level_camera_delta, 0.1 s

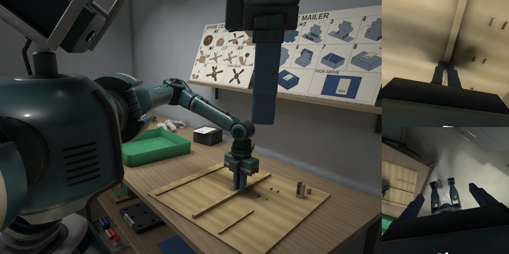R 83 54 311, 0 100 0, -24 0 -97, 110. L 170 451 847, 0 100 1, 69 0 -72, 12. Base. Camera 477, 0 26 96, 100 -1 0

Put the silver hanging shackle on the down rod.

R500500500 L503499498500500499488 B500500500
